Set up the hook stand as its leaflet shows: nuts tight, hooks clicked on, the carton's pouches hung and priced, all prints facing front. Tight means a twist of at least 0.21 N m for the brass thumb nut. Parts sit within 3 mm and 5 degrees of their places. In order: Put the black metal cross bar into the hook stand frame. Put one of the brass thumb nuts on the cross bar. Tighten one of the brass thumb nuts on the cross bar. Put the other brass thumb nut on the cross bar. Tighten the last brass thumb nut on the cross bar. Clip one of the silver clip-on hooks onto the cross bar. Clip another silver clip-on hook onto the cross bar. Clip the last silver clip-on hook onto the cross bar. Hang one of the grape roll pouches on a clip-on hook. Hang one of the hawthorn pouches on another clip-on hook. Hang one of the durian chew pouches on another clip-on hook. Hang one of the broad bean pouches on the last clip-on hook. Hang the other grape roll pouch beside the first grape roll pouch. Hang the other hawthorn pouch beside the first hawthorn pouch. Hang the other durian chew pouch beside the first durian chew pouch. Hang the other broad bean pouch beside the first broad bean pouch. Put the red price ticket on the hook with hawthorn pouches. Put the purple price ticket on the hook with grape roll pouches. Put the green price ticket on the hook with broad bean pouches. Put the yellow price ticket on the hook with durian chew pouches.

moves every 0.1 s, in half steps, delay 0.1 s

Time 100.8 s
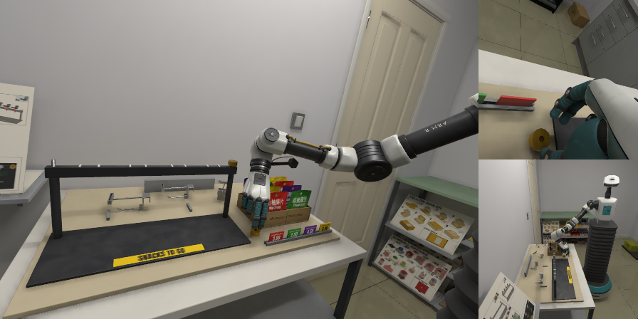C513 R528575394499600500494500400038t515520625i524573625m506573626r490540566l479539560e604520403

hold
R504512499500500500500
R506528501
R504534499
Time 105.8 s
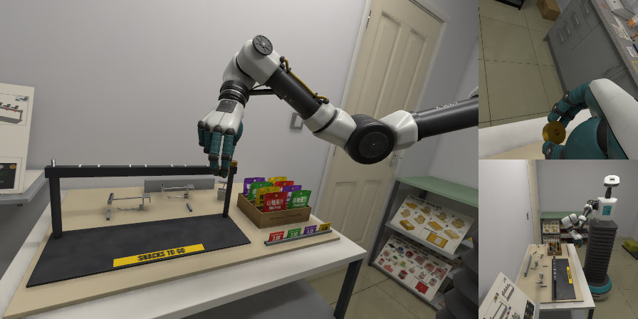C513 R499527356500600500477500403022t515528624i524565626m507566625r490543556l478542551e575503371

B524505491
B528506489
B531506487
B535507486
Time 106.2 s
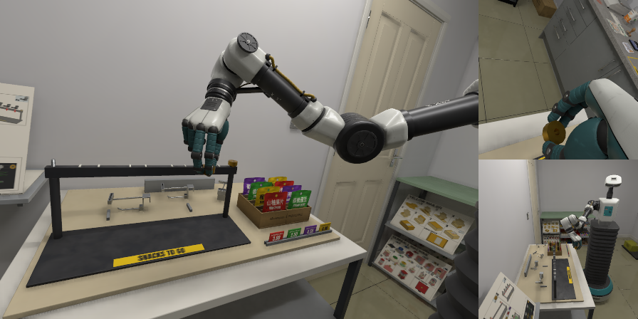C513 R492527355501600500474500403022t515528624i524565626m507566625r490543556l478542551e568503369

Rt502515496i499493498m499492497 B537508485
Rt502517495i499492497m499491496 B541509484
Rt502518494i498491497 B543509483
B545509482
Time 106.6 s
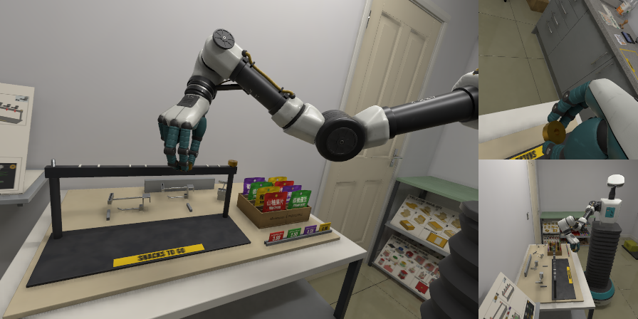C513 R478527356501600500470500405022t515528624i524565625m506565625r490543556l478542551e556503366

Rt502513497i499495499m500494498 B548510481
B549510481
B549510481
Rt501513496i499494498 B549510481
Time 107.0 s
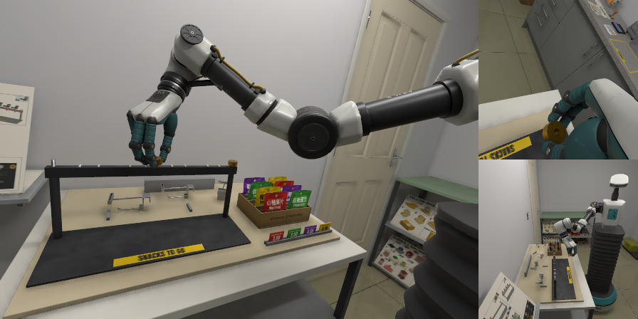C513 R465527357501600500465500406022t516528624i524565625m506565625r490543556l478542551e541503364

Rt501515496i499492498m500493497 B550510480
Rt501516495m500492497 B550510480
Rt501518494i499491497m500491496 B548510481
Rt500512496i499494498m500494497 B547510482
